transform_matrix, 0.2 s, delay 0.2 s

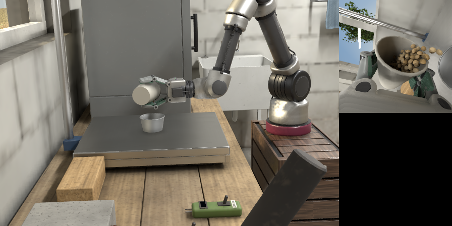R 830 120 182, 99 17 0, 0 1 -100, 74. Camera 746 1702 528, 0 -97 -26, -100 1 -4
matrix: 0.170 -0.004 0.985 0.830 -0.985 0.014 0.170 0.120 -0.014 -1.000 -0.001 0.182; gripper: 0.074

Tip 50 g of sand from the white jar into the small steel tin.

matrix: 0.165 -0.004 0.986 0.836 -0.986 0.013 0.165 0.142 -0.013 -1.000 -0.002 0.182; gripper: 0.070
